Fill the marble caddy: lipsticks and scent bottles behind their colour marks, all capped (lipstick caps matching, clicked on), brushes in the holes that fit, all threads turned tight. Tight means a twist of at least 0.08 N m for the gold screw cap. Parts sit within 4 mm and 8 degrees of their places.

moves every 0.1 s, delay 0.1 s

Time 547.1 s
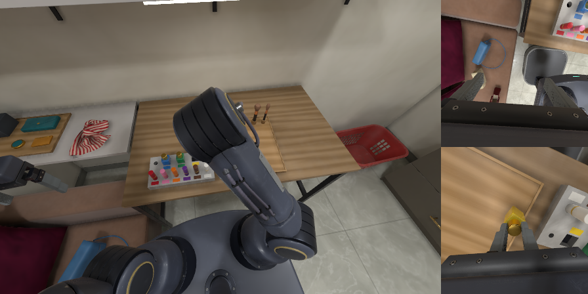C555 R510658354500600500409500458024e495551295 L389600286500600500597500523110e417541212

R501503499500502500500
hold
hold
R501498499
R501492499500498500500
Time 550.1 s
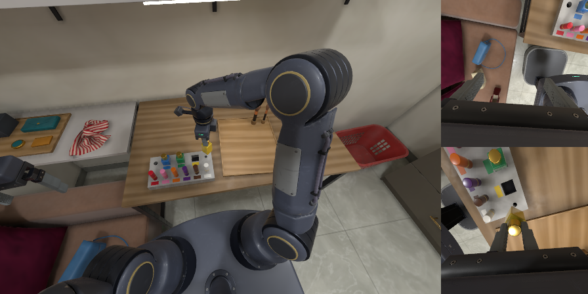C555 R484639353500600499483501599024e532539306 L389600285500600500597500523110e417541212

R487505498500447501500
R488505499501447500500
R487506498501446500500
R487507498500447501500
R488507498500447501500
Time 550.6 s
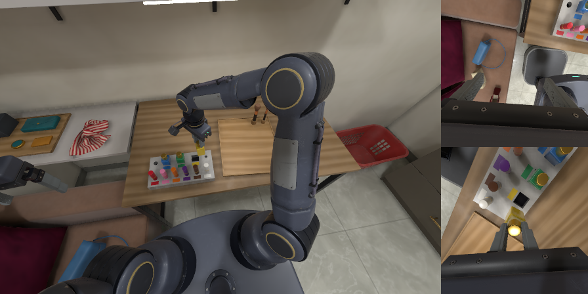C555 R477642352500600500414500551024e533543313 L389600285500600500597500523110e417541212

R489508499500447500500
R489508499501447500500
R490510499500447501500e498511514
R492510499500448501500
R494510499500455500500
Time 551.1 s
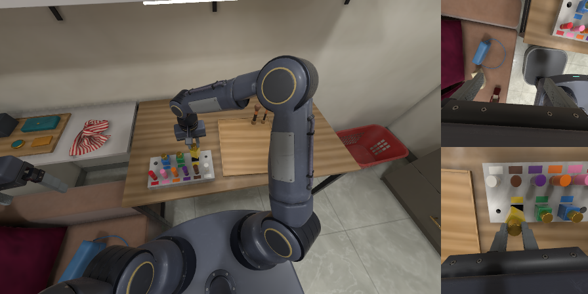C555 R471648352500600500412500453024e532549321 L389600285500600500597500523110e417541212

R497508499500465500500
R499505499500479501500
hold
hold
hold
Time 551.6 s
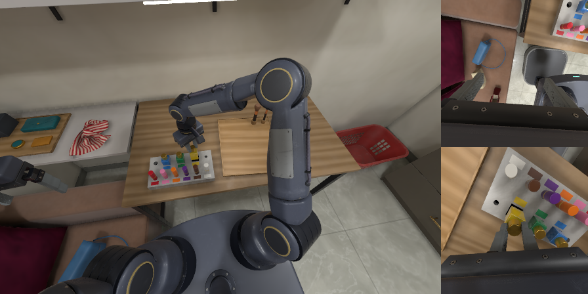C555 R470650352499600500427499432024e533552324 L389600285500600500597500523110e417541212

R502502499
R502506499
R502509499500500499500
R501509500
R501509500
R501509499
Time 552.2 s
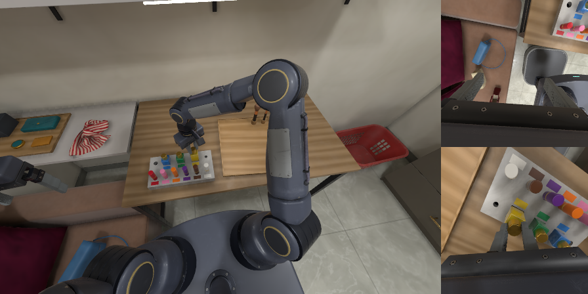C555 R471653352500600500427500432024e531553326 L389600285500600500597500523110e417541212

R501509499
R501508499
hold
hold
hold
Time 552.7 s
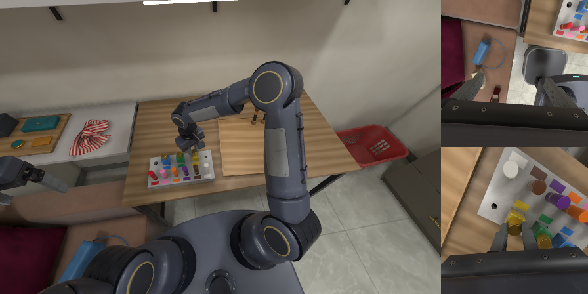C555 R471657352500600500427500432024e530555327 L389600285500600500597500523110e417541212

R501500500500517500500
R501500500500535500500
R501500500501549500500
R501500499501557500500
R501500500501560500500
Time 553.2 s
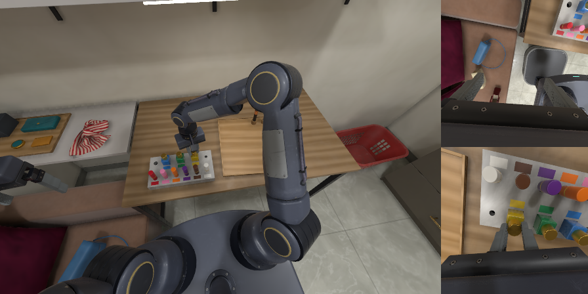C555 R471657352500600500402500478024e527552323 L389600285500600500597500523110e417541212

R501500500500561500500e483492485
R500500500500561500500
R500500500500560500500
R500500500501561500500
R500500500501560500500
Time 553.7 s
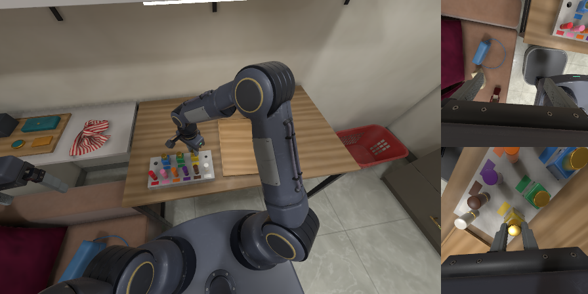C555 R471658352500600499443501582024e519549316 L389600285500600500597500523110e417541212

R500500500501561500500
R501500500501561500500e481497482
R501500500501561500500
R500500500501561500500
R500500500501560500500
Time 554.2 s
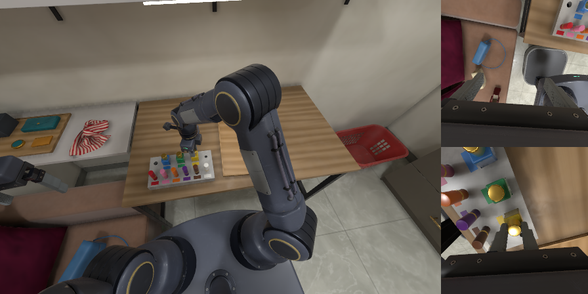C555 R471658352501600500537500593024e509548308 L389600285500600500597500523110e417541212

R500500500501561501500
R501500500501562501500
R501500499500561500500e479504482
R501500499500561500500
R501500499500561500500
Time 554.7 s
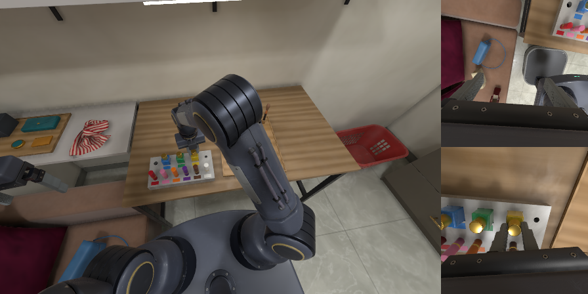C555 R471658352500600500600500510024e500549299 L389600285500600500597500523110e417541212

R501500500500561500500
R501500500500561500500
R501500500501561500500e478511482
R501500500501560500500
R501500500501560500500
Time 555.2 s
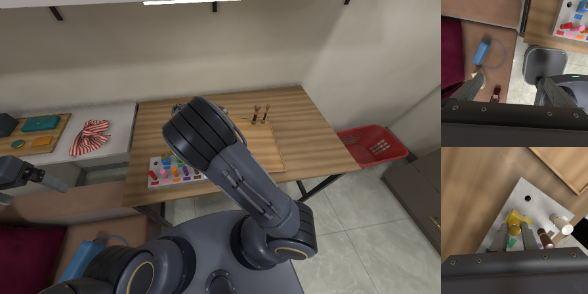C555 R471658352501600499546499411024e489554291 L389600285500600500597500523110e417541212

R501500500501561500500
R501500500501562500500
R501500500501561500500e480517485
R501500500501561500500
R501500500501560500500
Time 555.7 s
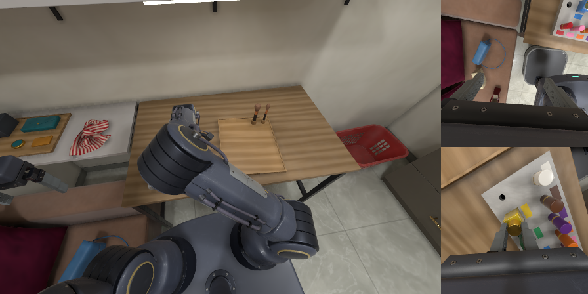C555 R471658352500600499442499419024e480562284 L389600286500600500597500523110e417541212

R501499500501553500500
R501499500501543500500
R501500499500526500500e492511494
R501500499500511500500
hold
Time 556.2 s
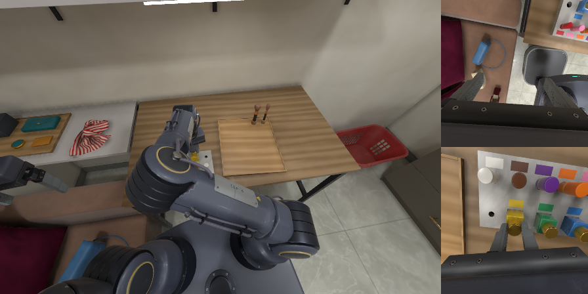C555 R471658352500600500405500469024e475567281 L389599285500600500597500523110e417541212

hold
R501499499500498500510
R501499499500498500509
R501499499500498500500
hold
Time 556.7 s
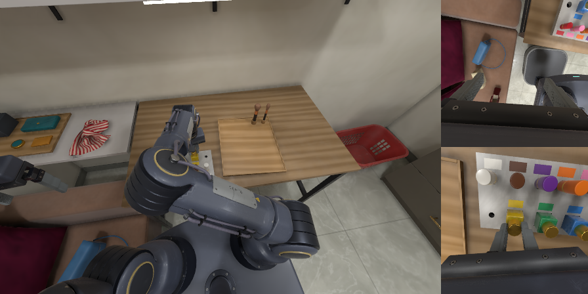C555 R471658352500600500406500467024e475567281 L389599285500600500597500523110e417541212

hold
R501499500500497500500
R501499500500483500500
R501499500500466500500
R502499499500451500500
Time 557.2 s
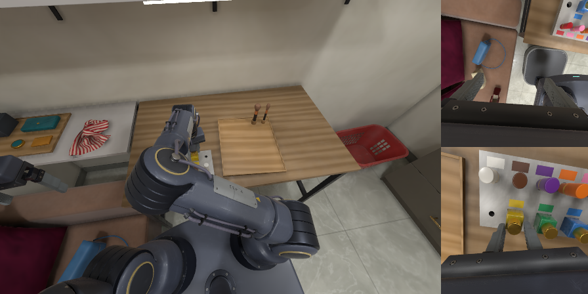C555 R471657352500600500412500452033e477565282 L389599285500600500597500523110e417541212

R502499499500442501500
R501499499500439501500e516484511
R501499500500437500500
R501500500500437500500
R501499499500439500500
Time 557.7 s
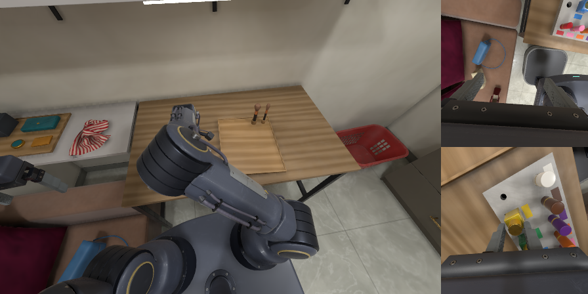C555 R471657352500600500498500400033e486556288 L389599285500600500597500523110e417541212

R501499499500439500500
R501499499500438500500
R501500500500437501500e519490516
R501499499500437500500
R501499499500438500500
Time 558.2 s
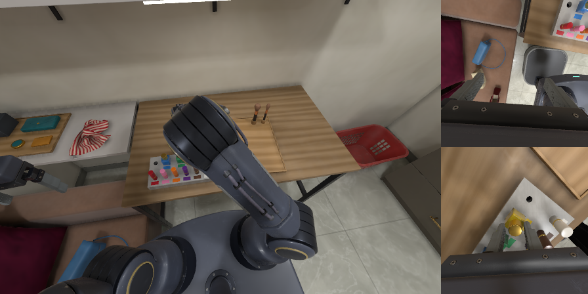C555 R471657352500600500589500454033e496550296 L389600285500600500597500523110e417541212

R501499499500439500500
R501500500500439500500
R501499500499438500500
R501499500499439500500
R502499499500438500500e517498515
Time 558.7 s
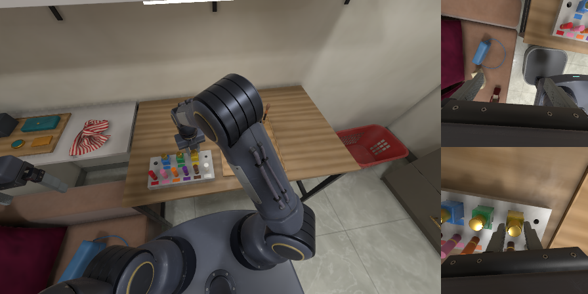C555 R471657352500600500581500558033e507548305 L389600285500600500597500523110e417541212

R501499498500438501500
R501499499500437501500
R501500500500439500500
R501500500500439500500
R501499499500439500500e515503514
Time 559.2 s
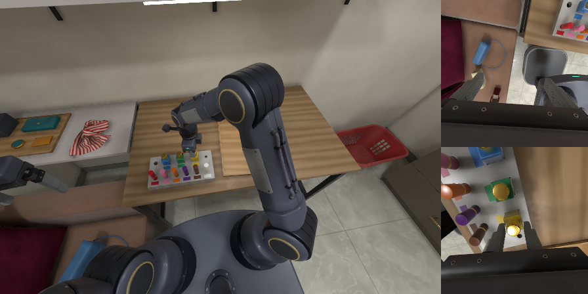C555 R471658352500600500483500599033e516548314 L389600285500600500597500523110e417541212

R502499499500438500500
R501499499500438500500
R501500499500439501500
R501500499500445501500
R502500499500454500500
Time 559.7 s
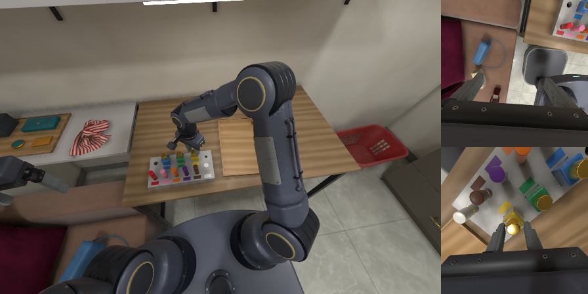C555 R471658352500600500402500522033e525551321 L389600285500600500597500523110e417541212

R501499499500474500500
R500499500500490500500
hold
hold
R501499499500501500467
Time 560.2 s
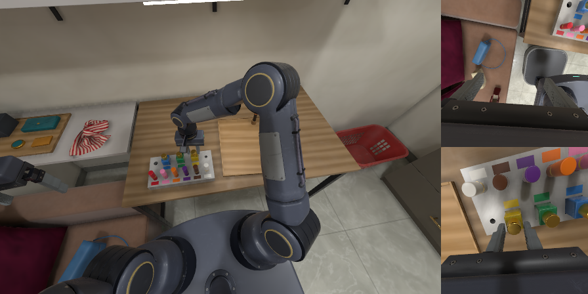C555 R471658352500600500400500498033e526552323 L389600285500600500597500523110e417541212

R501499499500502500500
hold
hold
hold
hold
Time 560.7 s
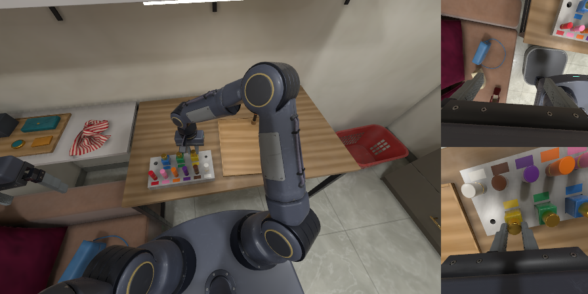C555 R471658352500600500400500500023e526552322 L389600285500600500597500523110e417541212

hold
R501500499500503501500
R501500499500517500500e494497494
R501500499500534500500
R501500499500548500500
R501500499500555500500
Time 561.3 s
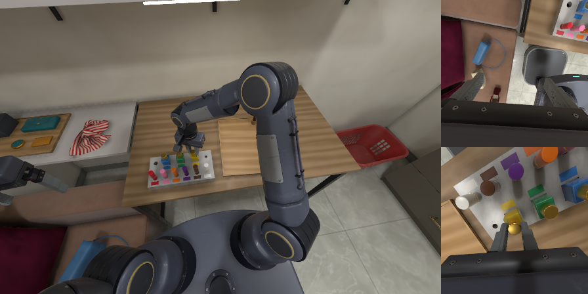C555 R471658352500600500409500541023e523550319 L389600285500600500597500523110e417541212

R501500499500560500500
R500500500500561500500e481495484
R500500500500560500500
R500500500500561500500
R501501500501562500500
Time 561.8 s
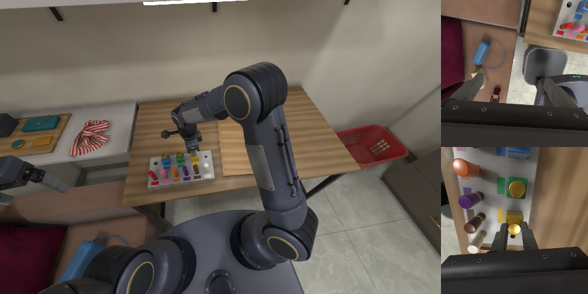C555 R471658352500600499493501600023e514548312 L389600286500600500597500523110e417541212

R501501500501560500500
R501501500501560500500
R501501500500561500500
R501501500500561500500e478503482
R501501500500560500500
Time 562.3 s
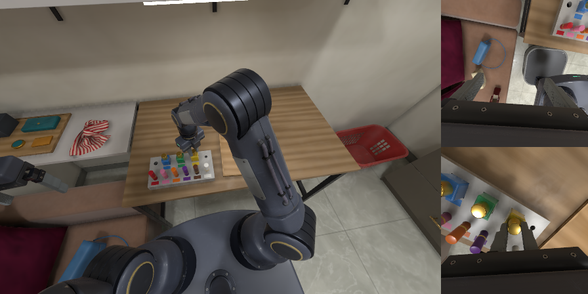C555 R471658352500600499590500543023e505548304 L389600285500600500597500523110e417541212

R500501500501561500500
R501501500501559500500
R501501500500561500500
R501501500500562500500
R501501500500561500500
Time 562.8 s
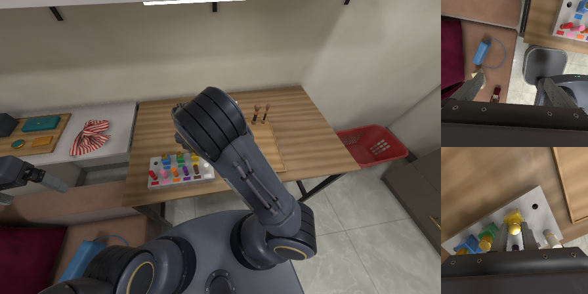C555 R471658352501600499581499441023e495551295 L389600285500600500597500523110e417541212

R501501500501560500500e478512483
R501501500501561500500
R501501500501561500500
R501501500501560500500
R502501500501560500500e481517485
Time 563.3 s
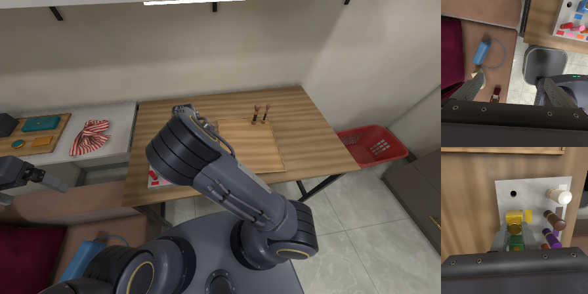C555 R471658352500600499485499401023e485557288 L389600286500600500597500523110e417541212

R502501500501561500500
R502501500501560500500
R501501500500557500500
R502501499500552500500
R501501499500541500500e487515492
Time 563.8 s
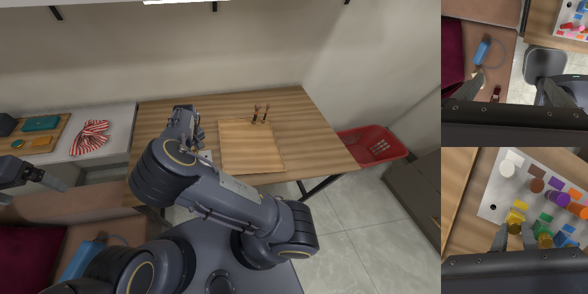C555 R471658352500600500413500451024e477565282 L389599286500600500597500523110e417541212

R501501499500527500500
R501501499500514500500
hold
hold
R501500498499501500510
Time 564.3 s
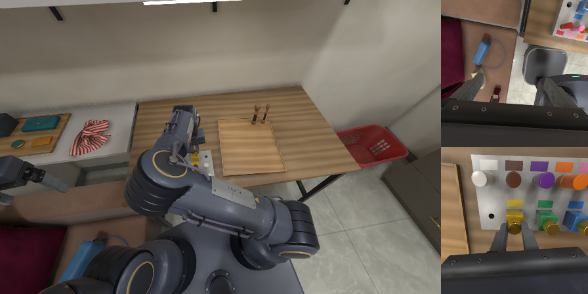C555 R471658352500600500403500474024e474568280 L389600285500600500597500523110e417541212

R501499498499501500508
R501499499500500500500
hold
hold
hold
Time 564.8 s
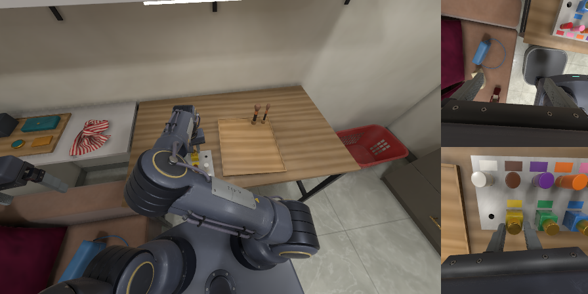C555 R471658352500600500403500475032e474568280 L389600285500600500597500523110e417541212

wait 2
R501498499
R502494499
R503481501499498500500
R508471505498494499500
R525473517494482497500
R542483529490471495500
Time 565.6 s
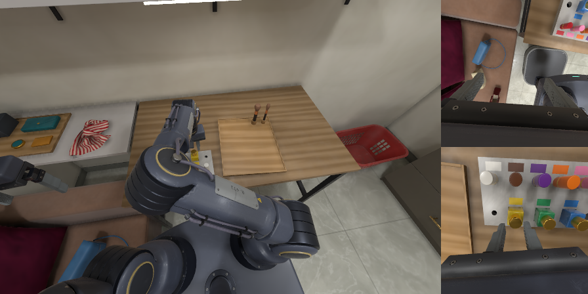C555 R473650354501600498405500468032e478563284 L390600286500600500597500523110e417541212

R552492538488465493500
R554496539489464492500e517508552
R554498539490464491500
R555500540492463489500
R555501541494463488500
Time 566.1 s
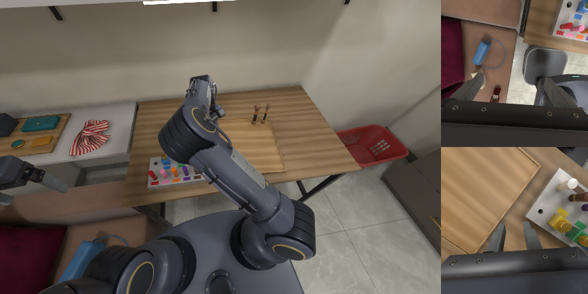C555 R499646373521597485442500419032e488566309 L389600285500600500597500523110e417541212

R555501542495463488500
R555502543497464487500
R554503544499464487500
R553504544501464486500e505510514
R551504544502464487500e505508511
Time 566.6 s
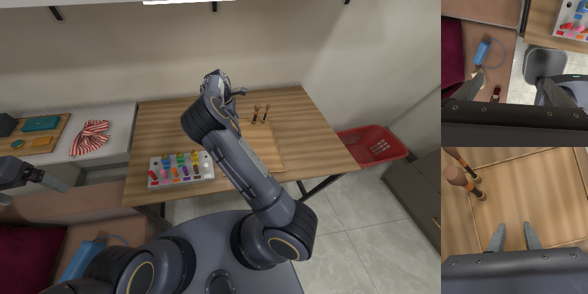C555 R528648396548588501504500400032e494572321 L389600285500600500597500523110e417541212

R543505537503469489500e506504509
R534505529504476491500
R519503517503485495500
hold
hold
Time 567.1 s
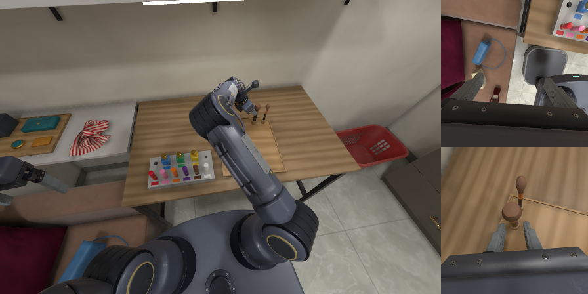C555 R545650411555579527545499411032e497573325 L389600285500600500597500523110e417542212

hold
hold
R501500499
hold
R501501499
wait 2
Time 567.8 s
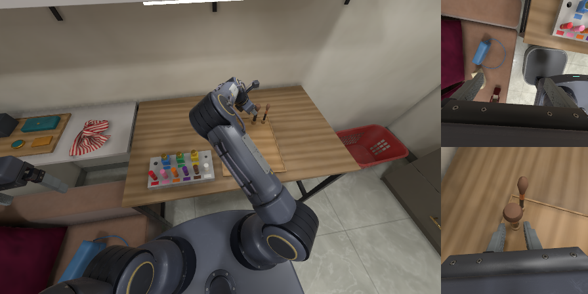C555 R545651410555579527545499410032e496573324 L389600285500600500597500523110e417542212

hold
R508508503501500500500
R514517506
R516521507
R513516506
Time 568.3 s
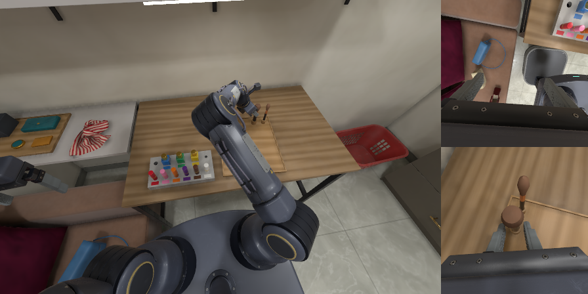C555 R549656412555579527544500410032e498577328 L389600285500600500597500523110e417541212

R507509503
R503502500
hold
hold
hold
hold
